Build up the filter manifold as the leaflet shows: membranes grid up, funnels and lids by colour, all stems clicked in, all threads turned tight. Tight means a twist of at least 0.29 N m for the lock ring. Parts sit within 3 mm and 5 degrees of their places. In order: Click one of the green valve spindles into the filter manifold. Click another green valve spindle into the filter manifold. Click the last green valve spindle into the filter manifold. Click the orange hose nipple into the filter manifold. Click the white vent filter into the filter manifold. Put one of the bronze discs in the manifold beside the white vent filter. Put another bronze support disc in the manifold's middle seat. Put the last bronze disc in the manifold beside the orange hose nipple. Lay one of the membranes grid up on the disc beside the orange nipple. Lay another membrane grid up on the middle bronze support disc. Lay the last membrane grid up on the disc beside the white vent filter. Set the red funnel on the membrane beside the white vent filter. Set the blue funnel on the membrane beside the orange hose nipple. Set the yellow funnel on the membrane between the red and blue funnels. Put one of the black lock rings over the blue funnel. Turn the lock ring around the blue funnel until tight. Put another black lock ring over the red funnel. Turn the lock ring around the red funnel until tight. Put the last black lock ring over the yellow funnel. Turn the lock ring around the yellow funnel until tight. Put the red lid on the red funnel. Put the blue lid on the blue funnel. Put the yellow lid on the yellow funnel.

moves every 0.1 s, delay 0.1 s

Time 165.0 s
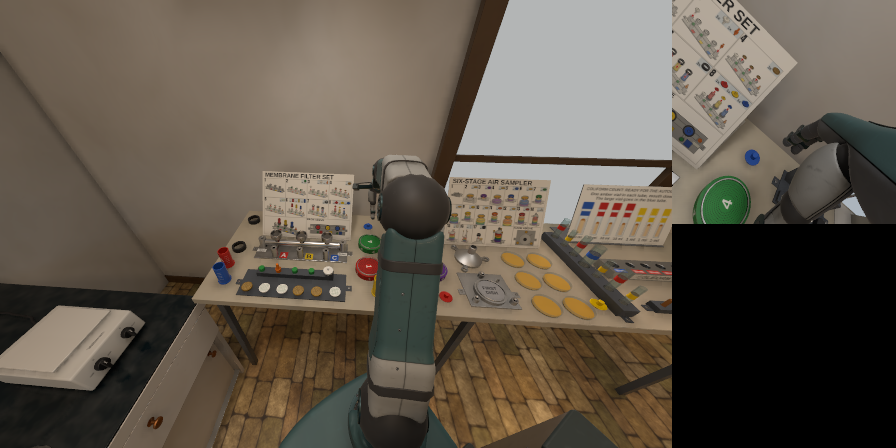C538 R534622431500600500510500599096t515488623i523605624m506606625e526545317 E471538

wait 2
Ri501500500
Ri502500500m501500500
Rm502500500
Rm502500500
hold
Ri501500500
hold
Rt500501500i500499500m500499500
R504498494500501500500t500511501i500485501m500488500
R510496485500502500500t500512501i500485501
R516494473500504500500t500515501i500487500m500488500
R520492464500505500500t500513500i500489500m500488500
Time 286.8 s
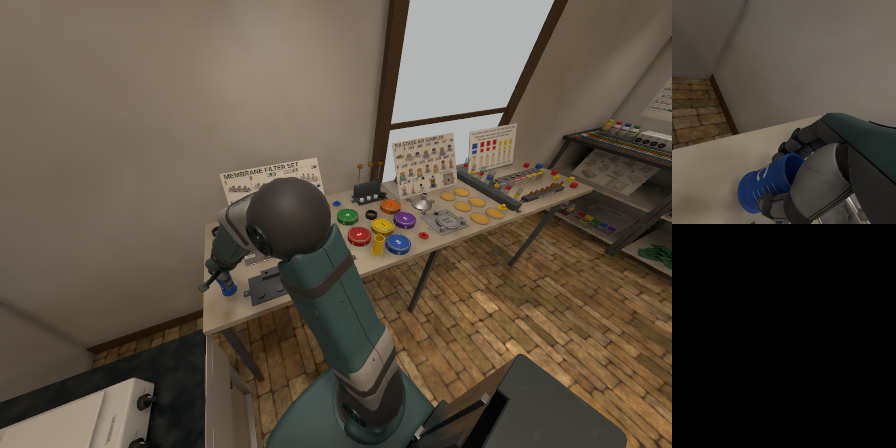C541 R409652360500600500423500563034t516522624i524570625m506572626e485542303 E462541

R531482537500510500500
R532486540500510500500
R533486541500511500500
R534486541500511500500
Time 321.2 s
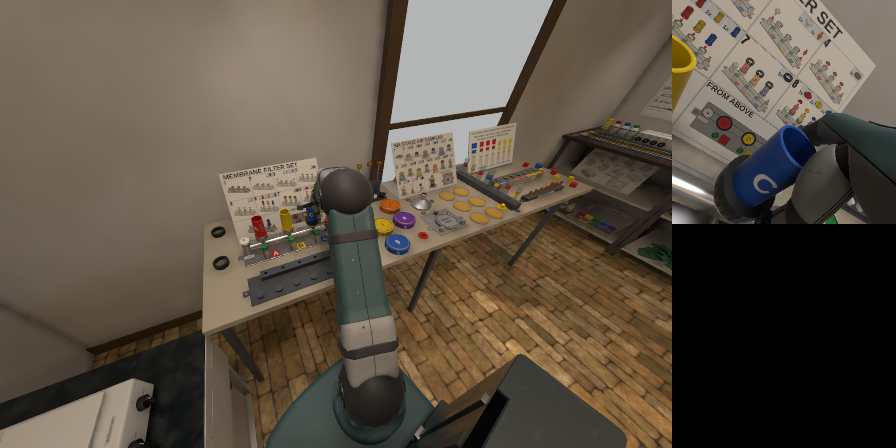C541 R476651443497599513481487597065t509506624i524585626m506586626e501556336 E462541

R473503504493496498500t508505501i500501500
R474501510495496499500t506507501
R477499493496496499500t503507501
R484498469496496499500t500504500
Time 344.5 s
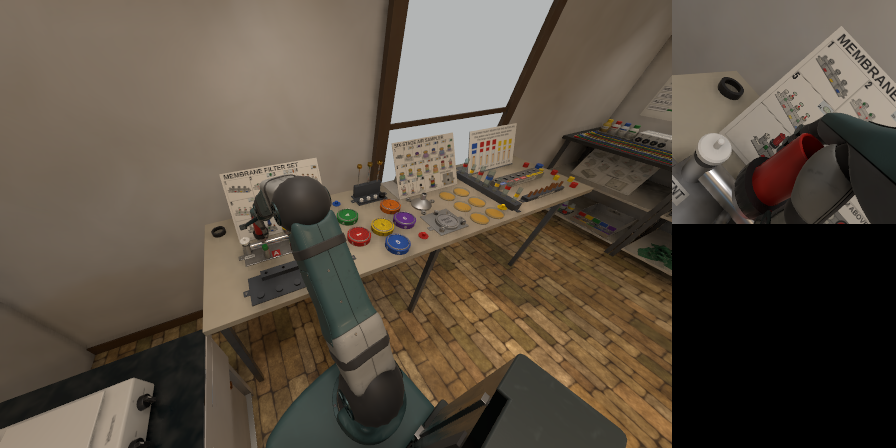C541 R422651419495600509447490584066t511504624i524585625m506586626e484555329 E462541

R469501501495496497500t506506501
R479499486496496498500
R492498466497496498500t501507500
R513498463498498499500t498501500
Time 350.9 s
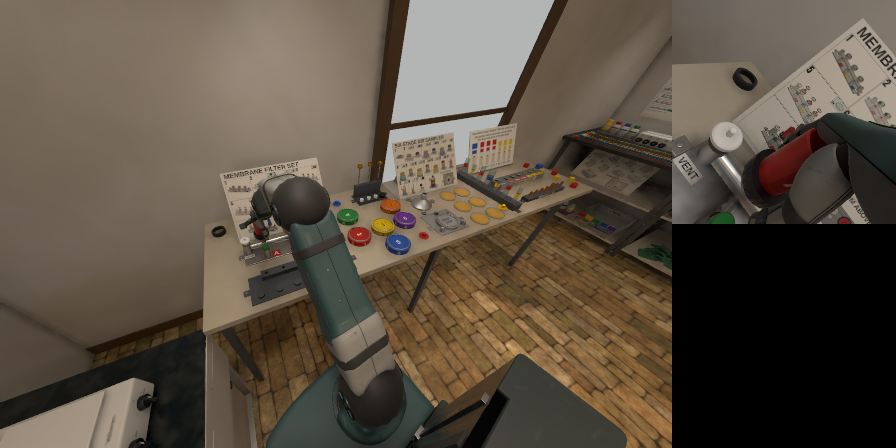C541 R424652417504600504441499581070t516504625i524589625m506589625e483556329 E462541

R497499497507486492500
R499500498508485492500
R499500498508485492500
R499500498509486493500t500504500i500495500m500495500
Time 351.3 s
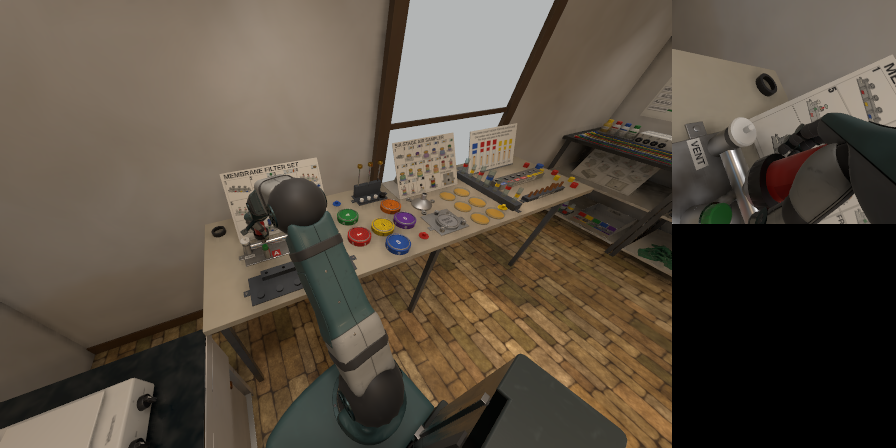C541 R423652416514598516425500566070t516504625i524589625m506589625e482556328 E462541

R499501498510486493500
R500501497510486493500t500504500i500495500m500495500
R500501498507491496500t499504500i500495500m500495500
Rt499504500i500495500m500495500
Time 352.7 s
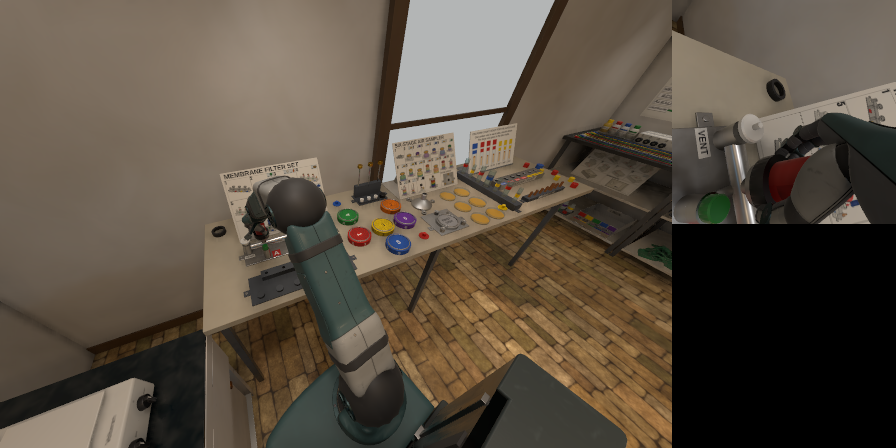C541 R423653416516596522420500559051t512513624i524578625m507580625e482556327 E462541

R504499503492516508500t508525496i498489499
R504499504492516508500
R505500503492516508500
R505500503493516509500t510525496
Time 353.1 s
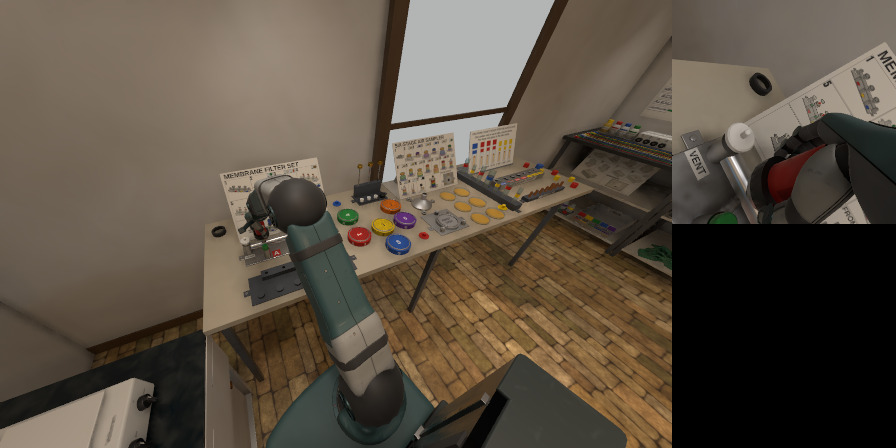C541 R422652416507599507435500576051t510513624i525577625m507580625e482557328 E462541

R506500503494516509500
R507500503494516509500
R507500503495516510500t512525496
R508501503495517511500
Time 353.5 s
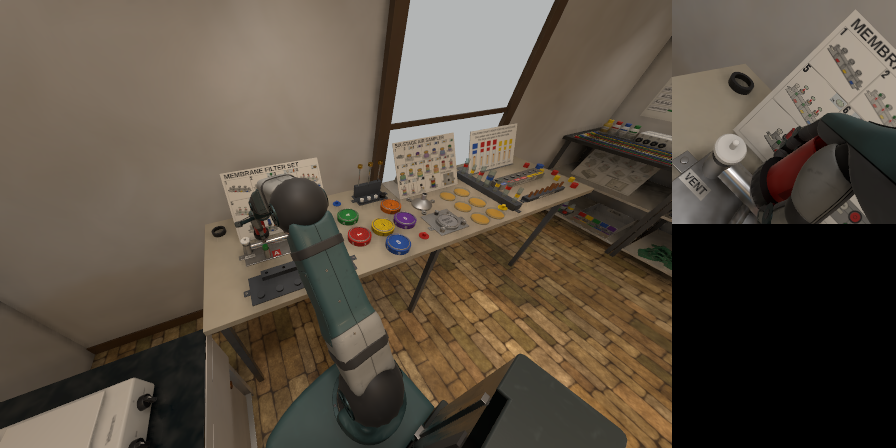C541 R422652416495600498453500588050t514514624i525576626m507581625e483556329 E462541

R508501503495517511500t505522496m499484497
R509501502496516511500
R510501502497516511500t500519496m499483497
R511501502497516512500
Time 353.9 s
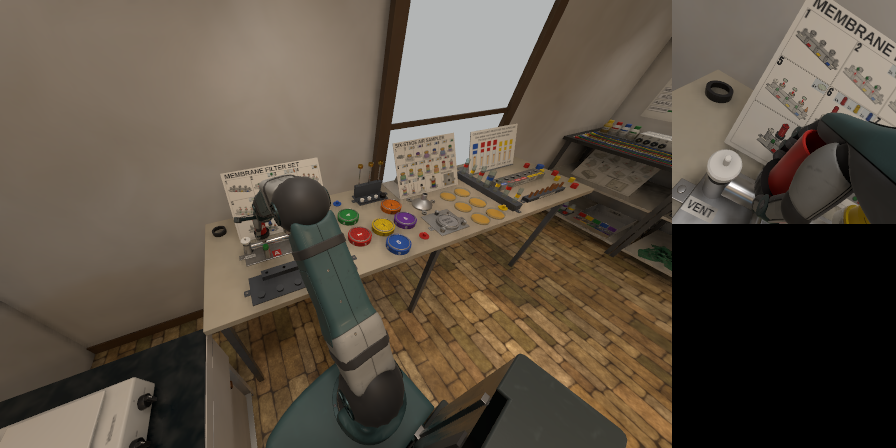C541 R422652416478597495474499597046t520518624i525575626m507581625e484555328 E462541

R512501502497515512500t498520496m499485497
R511502501498510508500
R510501501499505503500
hold
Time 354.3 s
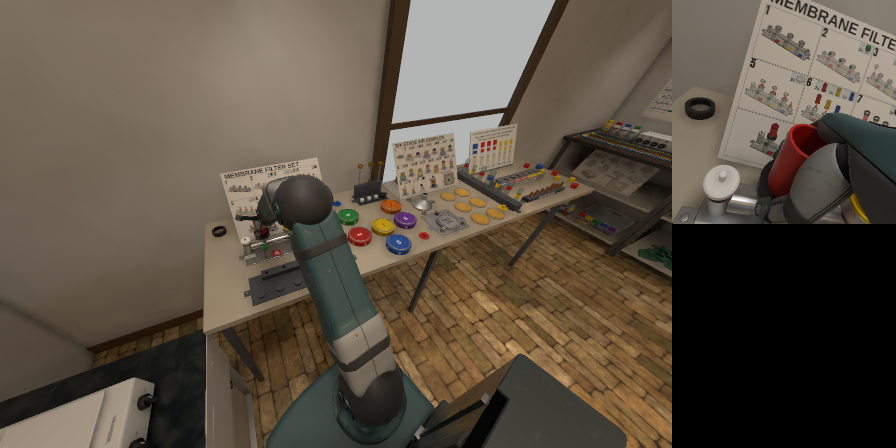C541 R422652416463593498491499600047t516517624i525576626m509582626e485554327 E462541

hold
R509501502500496495500t501511498i499495499m498491498
R508500502501490490500t500501500i500499500m500499500
R507498502502487488500t499498500i500502500m500502500
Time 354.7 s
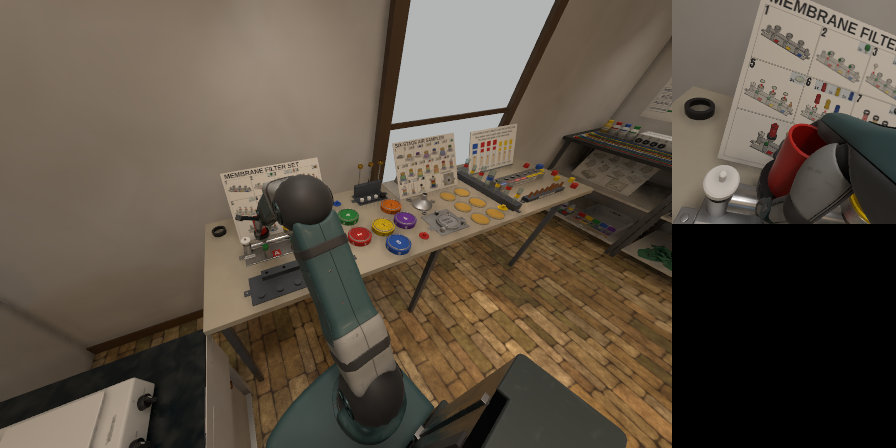C541 R422652416465594497489499599047t516517624i525576626m509582626e485554328 E462541

R505495502502487488500t497496500i499503500m500504500
R503490501503486488500t497491500i499510500m500509500
R499485500504485489500t497487499i498514499m499512499
R498480499504485490500i498511499m498505499
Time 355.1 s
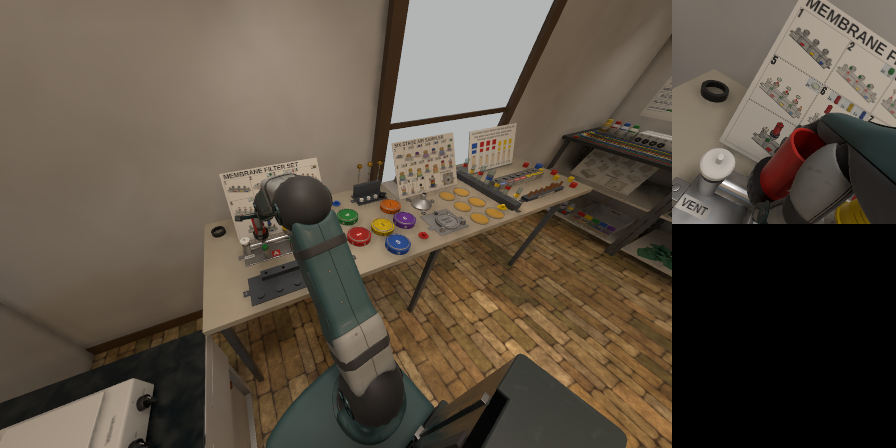C541 R423650416483598495469500595058t516511624i525582626m509587626e484555328 E462541

R498477499504485490500t500495500i499504500m498499500
R498474500504488492500t501500500i500499500
R499473500503491495500i500498500m499498500
R499471499
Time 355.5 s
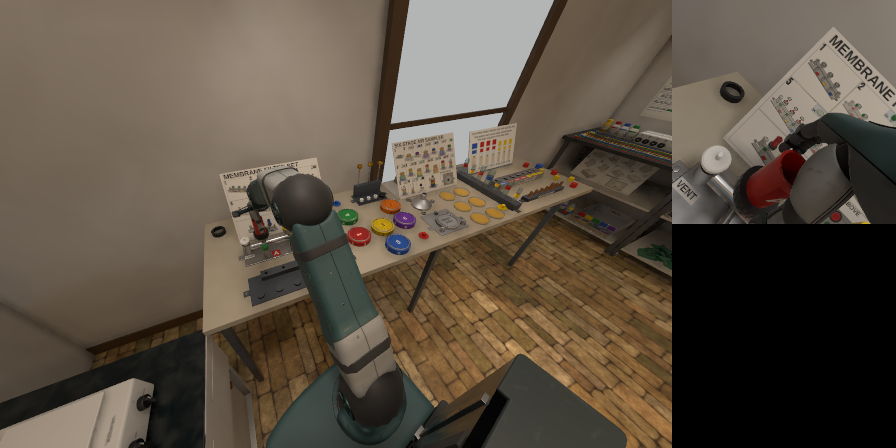C541 R423641416497600499450500587075t515501624i524592626m507591626e485553325 E462541

R498468498500498499500
R494462494500498500500
R488459487500497500500
R478470476500495500500
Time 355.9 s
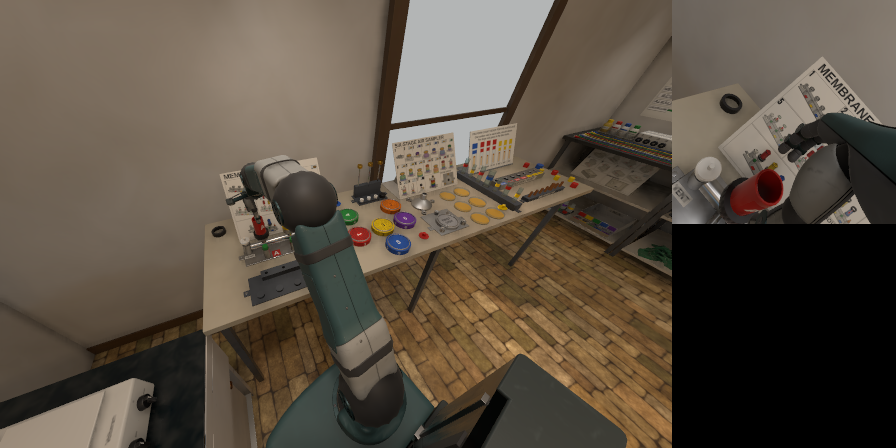C541 R422627415500600500446500584073t515503624i524591625m506591625e487550321 E462541

R469485467500492500500
R463496462500491500500
R462499460500491500500
R461501459499490500500
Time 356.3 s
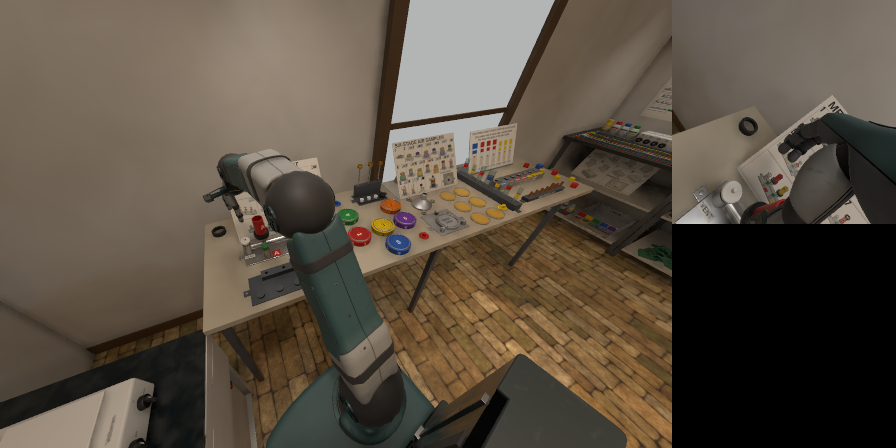C541 R410618403500600501437499578073t515503624i524591625m506591625e485547315 E462541

R461502459500490500500
R461504459500490500500
R464507461500491500500
R473514472499494500500
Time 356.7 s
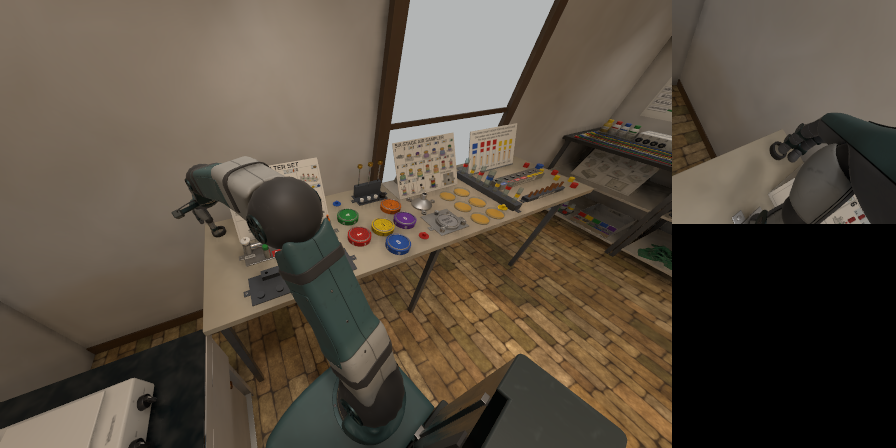C541 R394619386500600501426500568073t515503624i524591625m506591625e481546310 E462541

R484519483499497500500
R492514491
hold
hold
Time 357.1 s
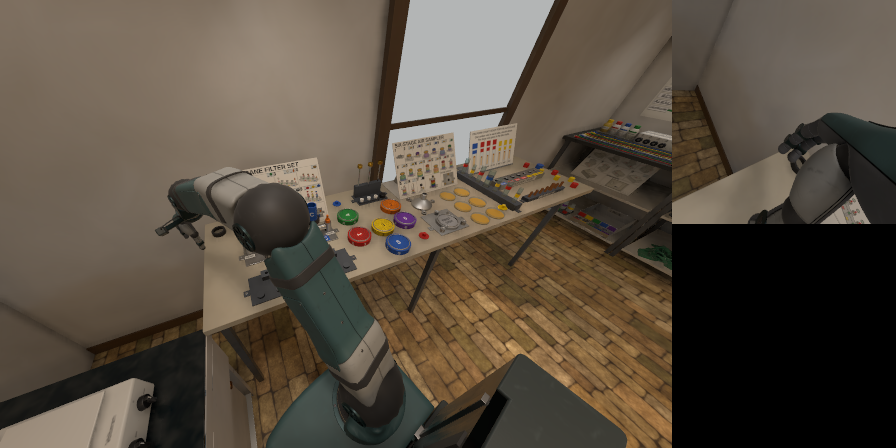C541 R386625378500600500422500563073t515503624i524591625m506591625e477548309 E462541

hold
B500500498
B500500489
B500500472
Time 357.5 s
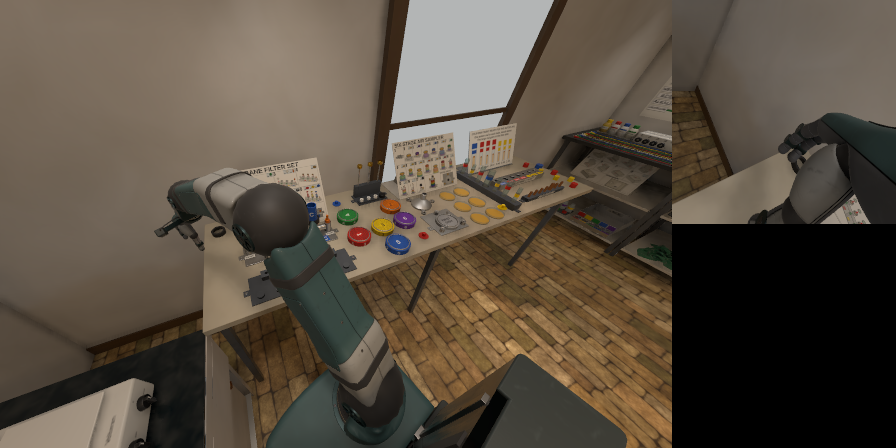C541 R386625377500600500422500563073t515503624i524591625m506591625e477548309 E462541

B500500455
R501500501 B499500443
B499500440
B499500446
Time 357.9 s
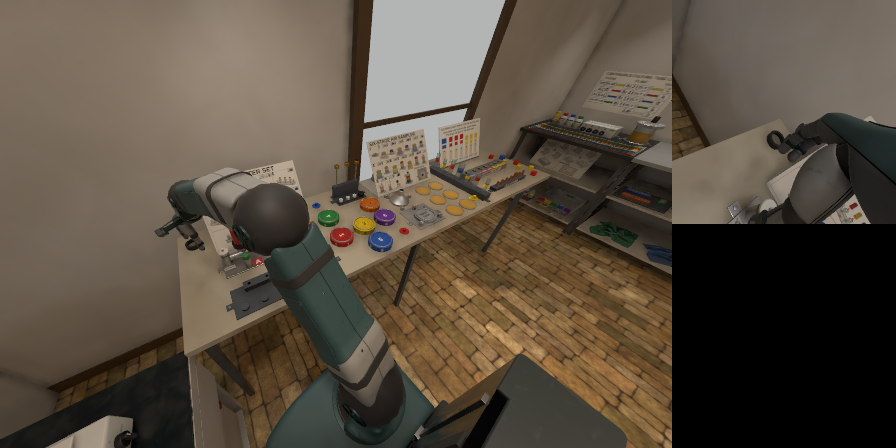C541 R386625378500600500422500563073t515503624i524591625m506591625e476548308 E462541

B500500458
B500500476
B504500492
R499500499501499500500 B516500499
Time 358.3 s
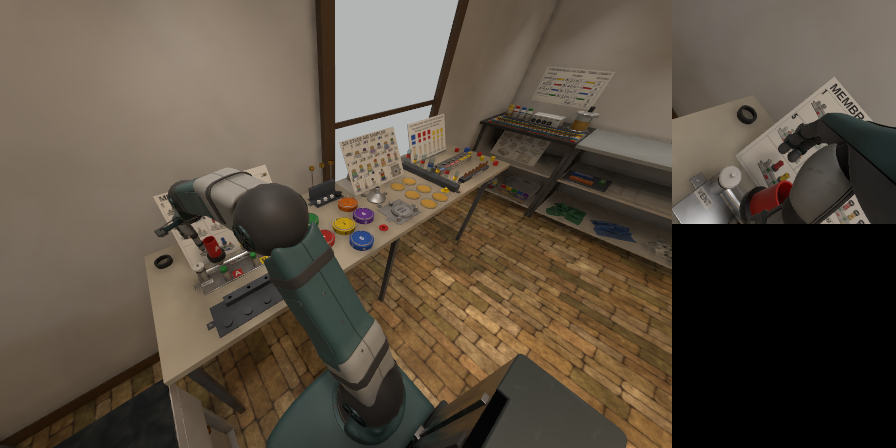C541 R386625377500600500422500563073t515503624i524591625m506591625e477548309 E462541

B532500498
B544500496
R499501502 B548500496
B543500496
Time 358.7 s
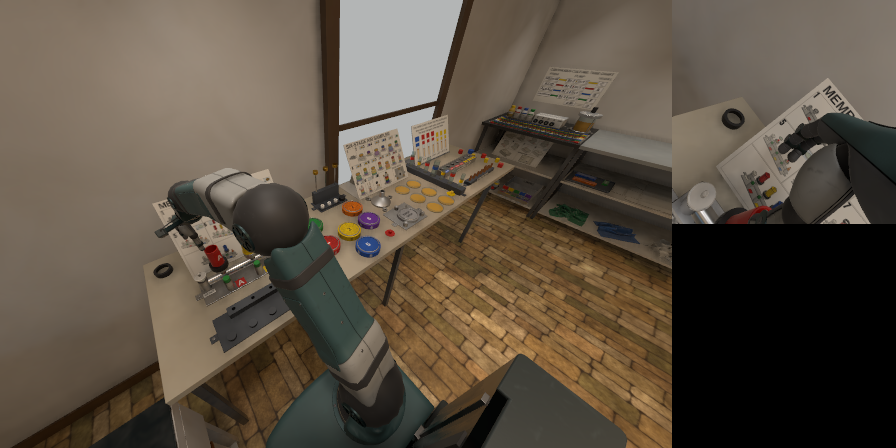C541 R386626377500600500422500562073t515503624i524591625m506591625e479548307 E462541

B530500496
B513500498
hold
hold
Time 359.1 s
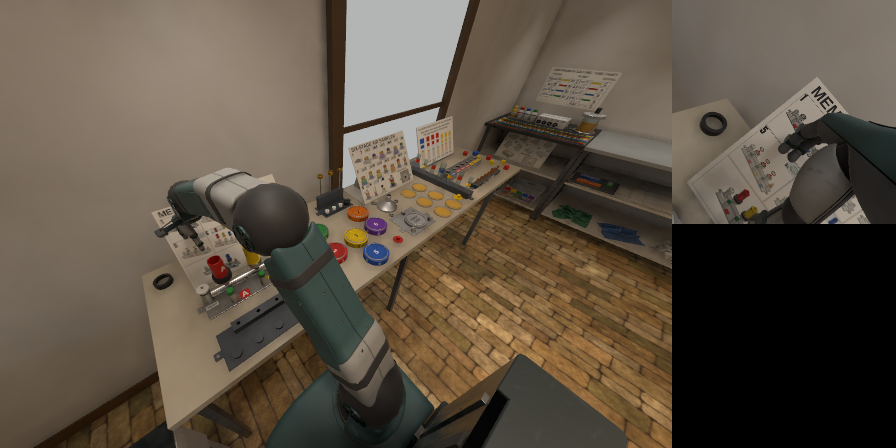C541 R386626377500600500422500562073t515503624i524591625m506591625e477548309 E462541

R496487500 B501500500
R489475500500499500500
R477466496500497500500
R465464494500496500500
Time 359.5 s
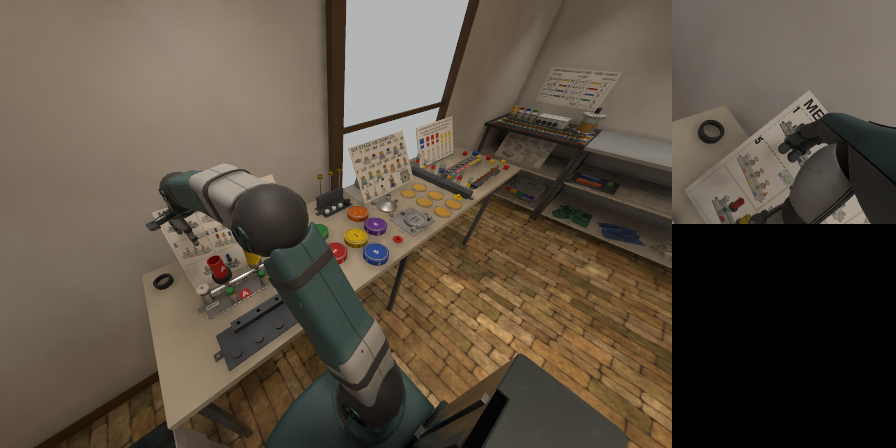C541 R383618377500600500421500561073t515503624i524591625m506591625e477548309 E462541

R457466494500495500500
R455474494500495500500
R459497493500495500500
R465523494500496501500
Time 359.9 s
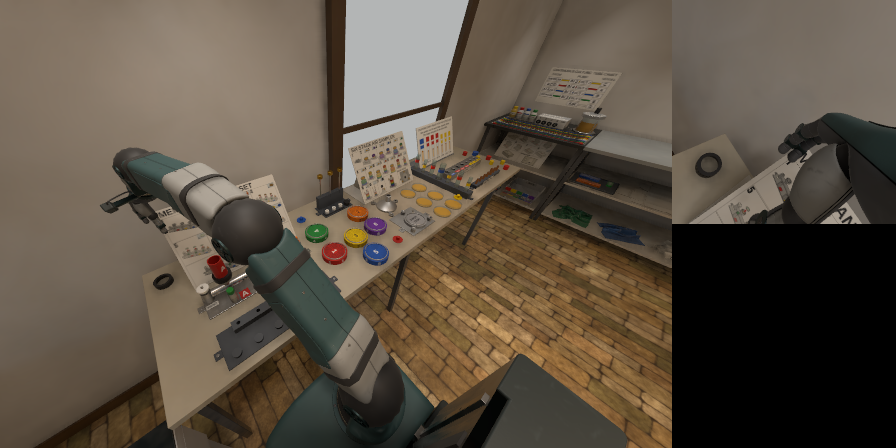C541 R365605375500600500417500555073t515503624i524591625m506591625e466556312 E462541

R473541496500498501500
R479550496500498501500
R481553496
R482553497500498501500
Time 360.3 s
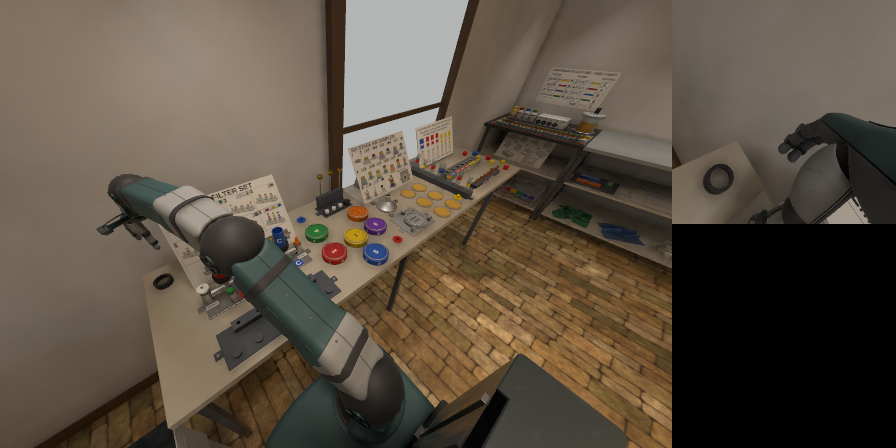C541 R354624373500600500415500552073t515502624i524591625m506591625e457566315 E462541

R482554498500498500500
R482553497500498500500
R482553497500498501500
R483551498
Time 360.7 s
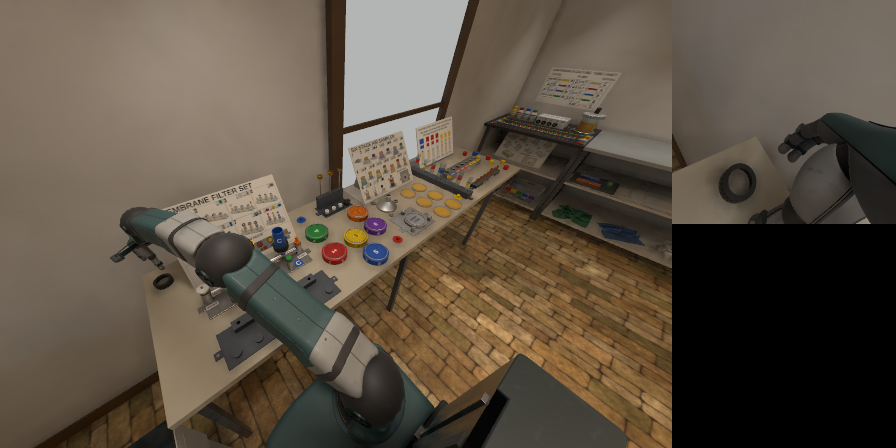C541 R346647372501600500413501550073t515502624i524591625m506591625e449578317 E462541

R487543499500499501500
R492532499
R497517499
hold
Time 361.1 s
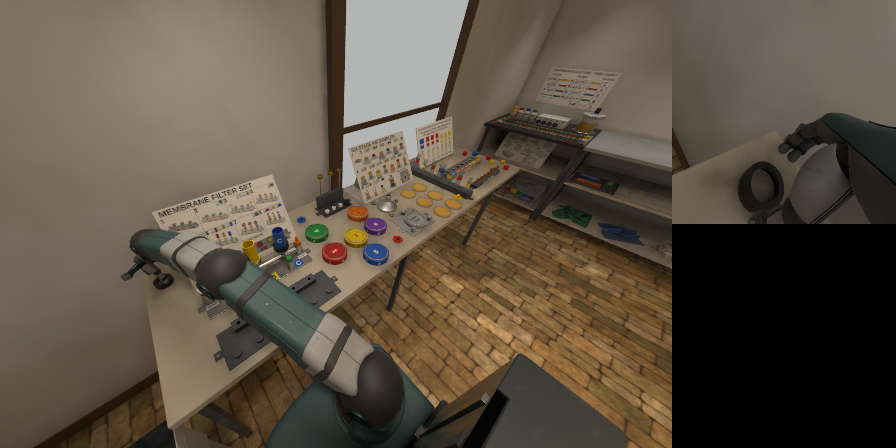C541 R341663371500600500413500549073t515502624i524591625m506591625e444590319 E462541

hold
hold
hold
R498507502t500502500i500499500
R496515504t500507501i500497500m500498500
